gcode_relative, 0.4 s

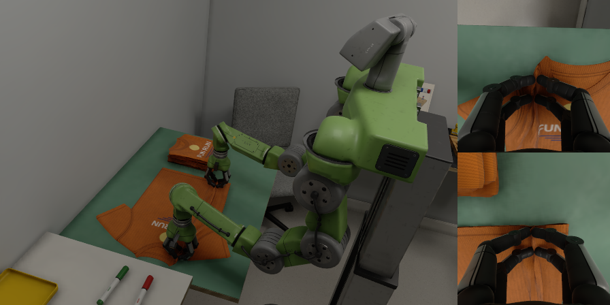R 520 -260 13, 0 0 -100, -99 -13 0, 0, tips 18 -11 140, 18 4 138, -18 8 139, -18 -7 139. L 463 152 14, 0 0 -100, 99 14 0, 1, tips 18 11 141, 18 -5 139, -18 -9 140, -18 8 140. Base. Camera 59 921 1001, 28 -79 -54, -91 -40 10

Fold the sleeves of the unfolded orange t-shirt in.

T1 G91 G1 X-0.4 Y0.0 Z0.3 A0.0 B0.0 C0.0 S3.1
T1 M100 (thumb) 0.0 -8.4 6.1
T1 M100 (index) 0.0 16.5 11.7
T1 M100 (middle) 0.0 16.1 11.1
T1 M100 (ring) 0.0 -15.9 11.3
T2 G91 G1 X-0.4 Y0.0 Z0.3 A0.0 B0.0 C0.0 S3.7
T2 M100 (thumb) 0.0 7.7 5.8
T2 M100 (index) 0.0 -14.3 10.3
T2 M100 (middle) 0.0 -14.4 10.6
T2 M100 (ring) 0.0 14.2 10.4
